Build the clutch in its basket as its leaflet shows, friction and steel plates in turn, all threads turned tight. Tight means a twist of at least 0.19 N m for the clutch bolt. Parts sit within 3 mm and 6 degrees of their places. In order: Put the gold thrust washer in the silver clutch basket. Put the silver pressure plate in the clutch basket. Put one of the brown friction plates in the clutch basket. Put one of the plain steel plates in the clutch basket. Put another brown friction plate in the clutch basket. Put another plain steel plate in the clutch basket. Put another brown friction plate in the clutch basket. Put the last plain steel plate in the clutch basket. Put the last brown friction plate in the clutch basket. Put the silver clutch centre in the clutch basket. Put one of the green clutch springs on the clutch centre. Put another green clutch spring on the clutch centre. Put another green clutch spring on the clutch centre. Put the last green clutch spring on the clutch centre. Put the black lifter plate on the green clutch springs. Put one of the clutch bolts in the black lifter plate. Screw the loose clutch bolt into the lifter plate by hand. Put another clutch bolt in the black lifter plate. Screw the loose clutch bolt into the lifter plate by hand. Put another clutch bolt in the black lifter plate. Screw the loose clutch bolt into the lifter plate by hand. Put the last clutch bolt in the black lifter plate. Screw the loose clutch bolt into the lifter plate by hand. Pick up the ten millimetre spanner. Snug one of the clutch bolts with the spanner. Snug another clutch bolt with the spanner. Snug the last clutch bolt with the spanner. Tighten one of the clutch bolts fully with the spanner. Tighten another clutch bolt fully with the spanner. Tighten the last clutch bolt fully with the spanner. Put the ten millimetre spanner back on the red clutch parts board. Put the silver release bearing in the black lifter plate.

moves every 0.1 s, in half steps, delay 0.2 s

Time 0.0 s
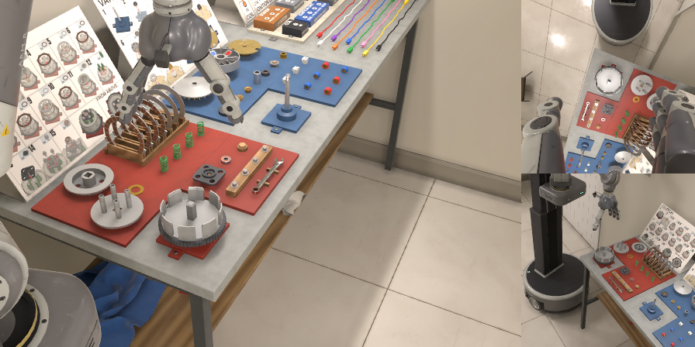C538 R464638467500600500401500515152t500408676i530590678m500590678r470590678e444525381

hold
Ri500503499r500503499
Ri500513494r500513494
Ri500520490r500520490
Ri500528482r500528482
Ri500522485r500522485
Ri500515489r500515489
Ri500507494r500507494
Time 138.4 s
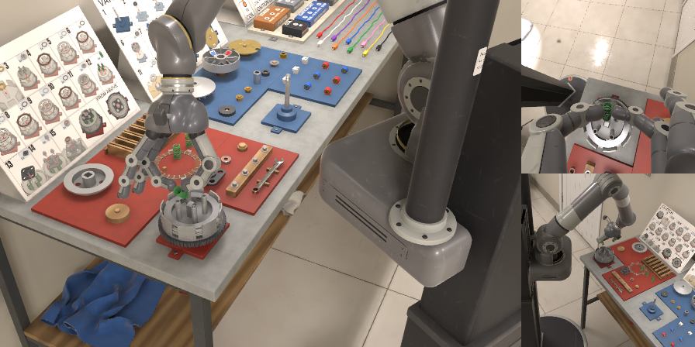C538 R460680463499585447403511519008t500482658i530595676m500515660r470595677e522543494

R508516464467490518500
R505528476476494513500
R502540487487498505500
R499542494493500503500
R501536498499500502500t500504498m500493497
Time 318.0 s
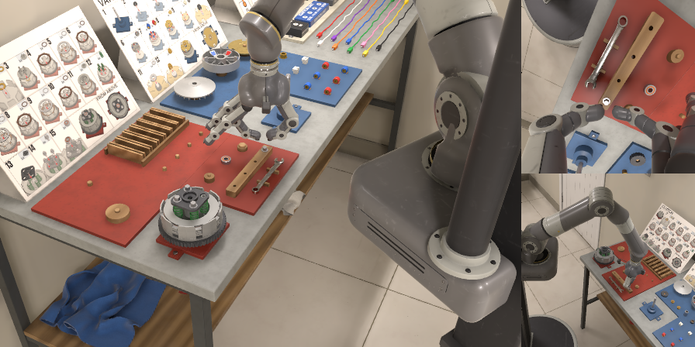C538 R500702538500600500400500497011t500482658i530624657m500516660r470624657e547554501

R501500498500500500500
hold
hold
R500510500500502500500
R500520500500504500500
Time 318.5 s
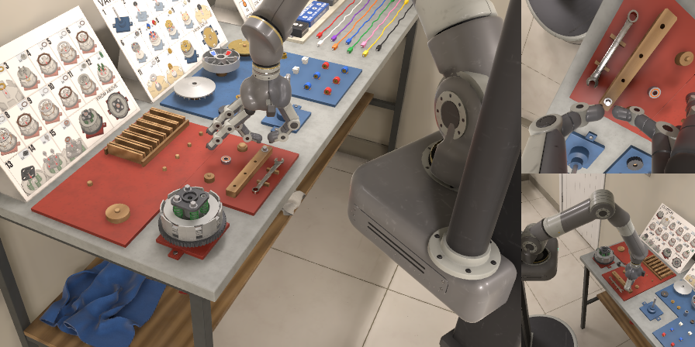C538 R500704538500600500400500493011t500482658i530624657m500516660r470624657e547555502

R500522500500504500500
R500518500t500504500m500495500
R500510500t500505500
R500504500500502500500m500495500
Rt500504500m500495500
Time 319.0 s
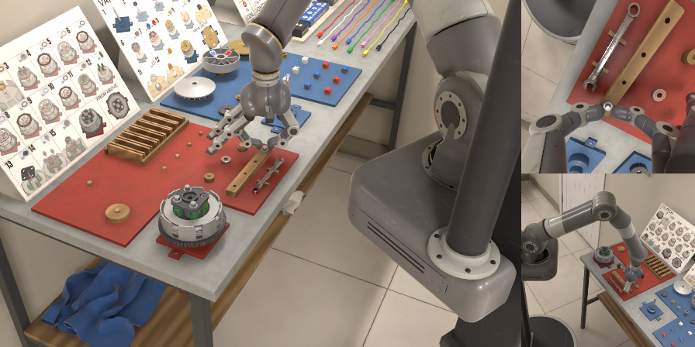C538 R500708538500600500400500496009t500483658i530624657m500516660r470624657e545558504

Rt500500499m500498499
Rt500502498i500498503m500495497r500497503
Ri500496504r500495505
R500498500t500503498i500494505m500495497r500493506
R500486500t500504498i500492506m500494497r500492506
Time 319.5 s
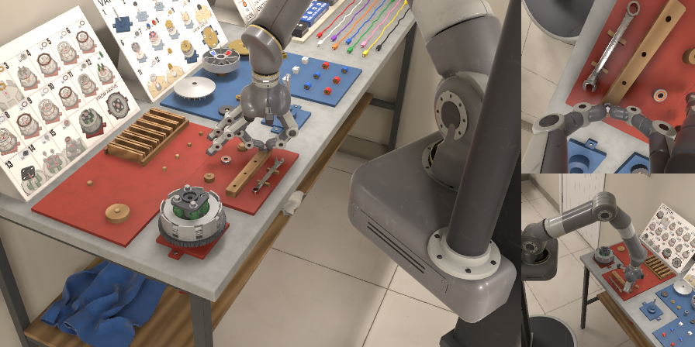C538 R500708538500600500400500497002t500485658i530624657m500511660r470624657e545558504

R500470500i500492506m500493497r500493505
R500442500t500505497i500492506m500493496r500492506
R500420497500498500500i500492505m500492496r500492505
R495414489500488500500t500506496i500492505m500491495r500492505
R489420477500476500500i500492505r500492505
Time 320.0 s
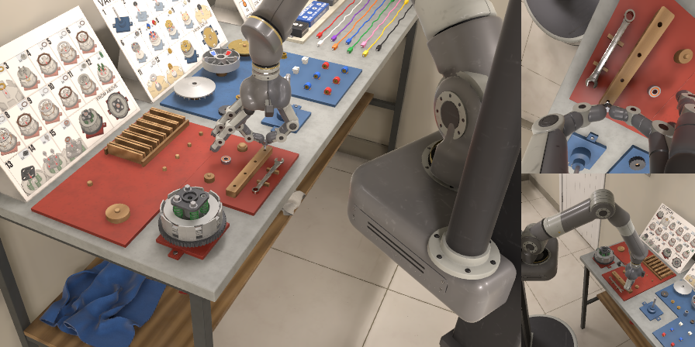C538 R500701538500600500400500497002t500485658i530614666m500511660r470614666e548554501

R480438459498458499500i500492505r500492505
R471458440498440499500i500492505r500492504
R461480423501422498500i500492504
R453494410501408498500
R452500402498402499500r500496502
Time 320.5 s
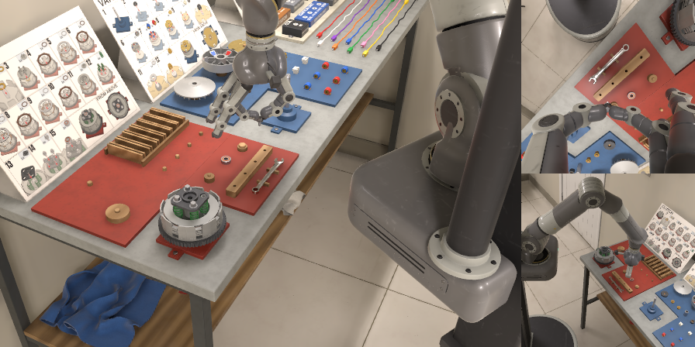C538 R496682529500600500406500465002t500485658i530602673m500511660r470601674e553542491

R452502402498400499500i500497501
R452502402500400500500
R452502402500400500500
R452502402498400499500
R452502405497404500500
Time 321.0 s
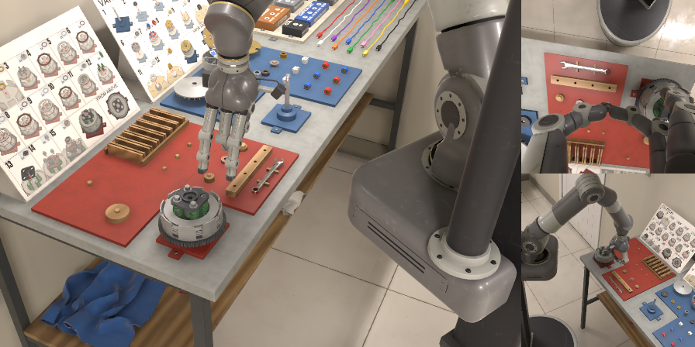C538 R483682503500600501474501403002t500485658i530595676m500511660r470595676e549540487

R455502412497410500500
R462506422500422500500
R478514452499452502500
R492518480499480502500
R500512497
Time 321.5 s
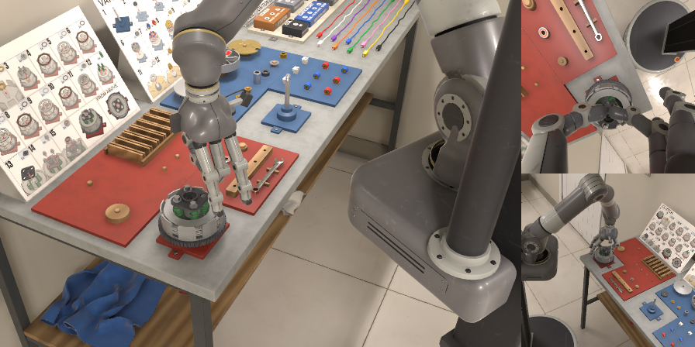C538 R471683477500600501559500419002t500485658i530594676m500511660r470595677e541544487

hold
R500500500
hold
hold
R502504501
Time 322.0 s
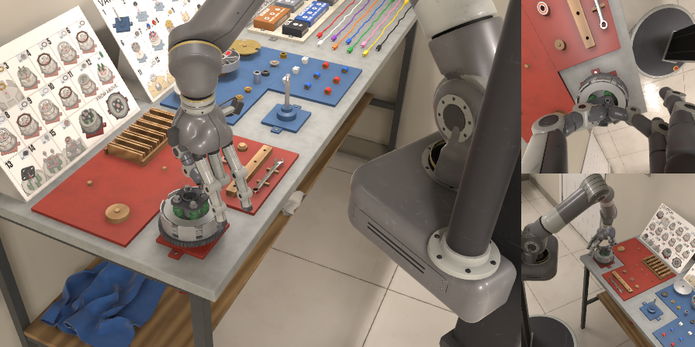C538 R470685474499600500566501425002t500485658i530594676m500511660r470595677e538546488

R500508500500498497500
R500508500
R500510500500500500500e497508508
R500510500e497508508
R500508500
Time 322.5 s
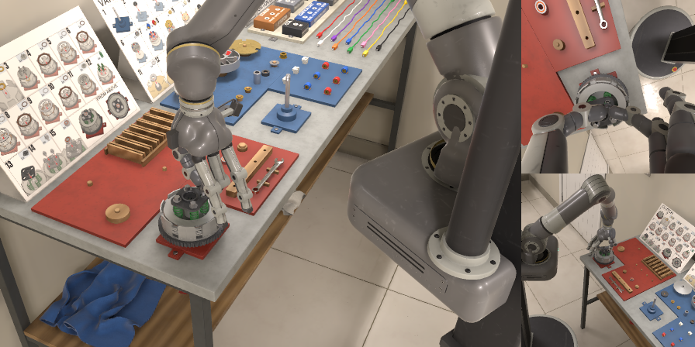C538 R470687475501600500567500426002t500485658i530594676m500511660r470595677e537547488

R500508500
R500510500
hold
hold
R498500499500522500500t500507496i500501500m500489494r500501499
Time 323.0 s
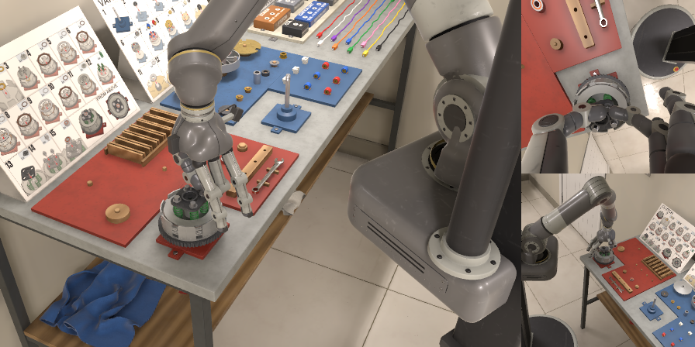C538 R470689475500600500567500425002t500486658i530594676m500511660r470595677e536549490

R498500499500548500500t500511494i500503499m500483490r500503499
R498500499500572500500t500512493i500501499m500481489r500502499
R500500500500592500500r500500499
R500502500500600500500i500499500m500481488r500498500
R500502500501602498500i500499501
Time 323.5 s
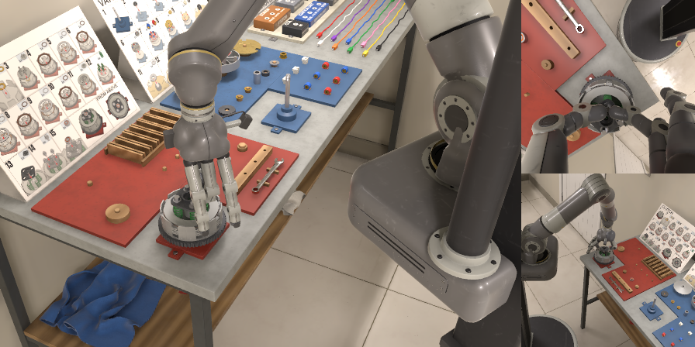C538 R470689474500600500529500404002t500486658i530596676m500511660r470597676e535547487

R499502502501602498500
R500502500500602500500
R500500500500602500500
R499500502500602500500
R500502500500602500500
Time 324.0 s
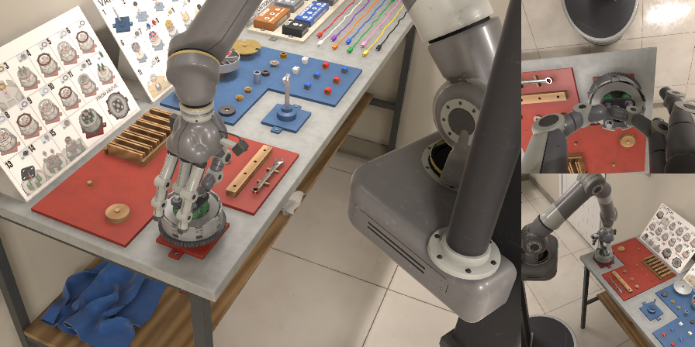C538 R470689474500600500435500424002t500486658i530595676m500511661r470595676e531543478

R500502500502600501500
R500502500500602500500
R500500500500602500500
R502500501500600500500
R502500501500602500500
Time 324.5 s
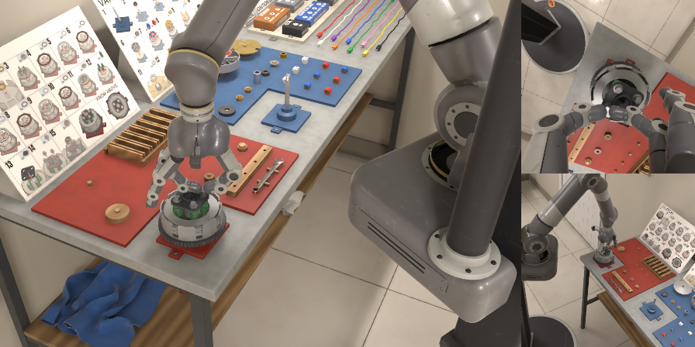C538 R470689475500600500401500513002t500486658i530595676m500511660r470595676e528540469

R502500501501602498500
R502500501501600498500
R500500500502600501500e490498473
R501500498502602501500
R503502500500602500500
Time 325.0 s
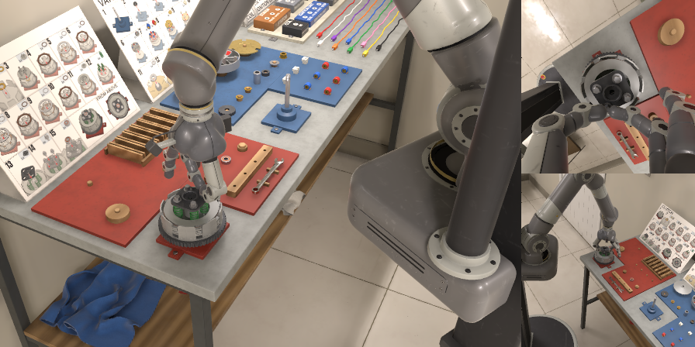C538 R470689475501600500457500590002t500486658i530595676m500511661r470595676e524539459

R501500498500600500500
R501500498502600501500
R501502498503602500500
R501500498501602498500
R500500500500600500500
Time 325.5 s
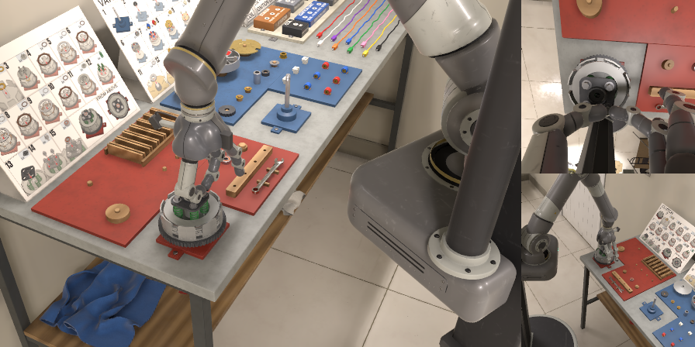C538 R470689475500600500552500585002t500486658i530595676m500511661r470595676e521539451

R500502500500600500500
R501502498502602501500
R501500498503602500500
R498500499501598498500t500509494m500485491
R498502499500578500500t500503498m500495497
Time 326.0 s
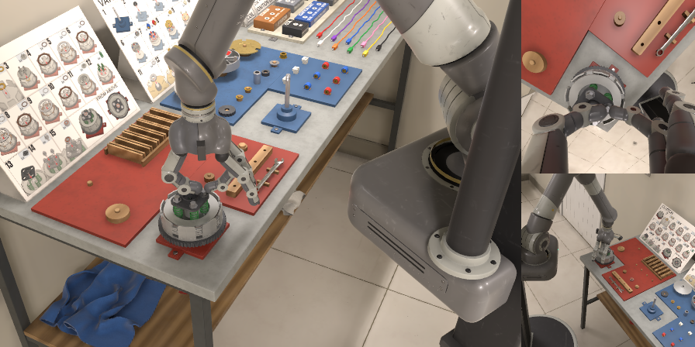C538 R470690475500600500600500502002t500486658i530595676m500511661r470595676e517540440

R500502500500554500500t500499500m500501500
R500500500500530500500t500498500m500502500
Rt500496500m500504500e502500501
Rt500496500m500504500
Ri500512494r500512494
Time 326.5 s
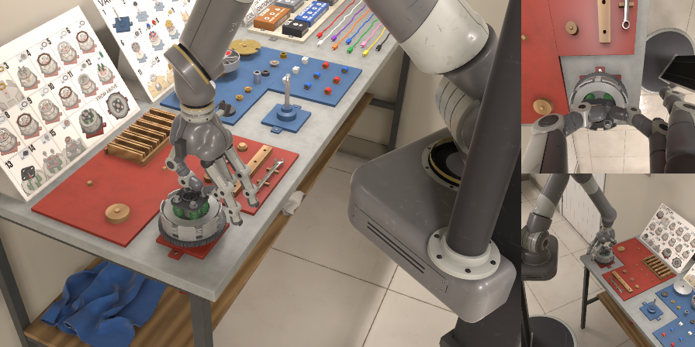C538 R470690474500600500586500449004t500485658i530595676m500512660r470595676e513543432

R500500500500496500500i500519489m500502500r500520489
R500500500500476500500i500520488
R500498500500452500500i500516489r500514490
R502498501500424500500i500512491r500511491
R502498501500402500500i500509493r500509493
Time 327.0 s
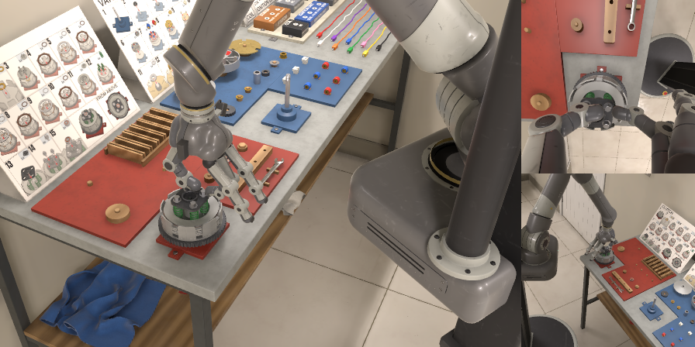C538 R470690474500600500592500461011t500482658i530613666m500516660r470613666e514542434

R500498500500394500500r500505496
R500498500498394499500r500503498
R500498500498394499500r500502499
R499500502500392500500
R500500503499392502500
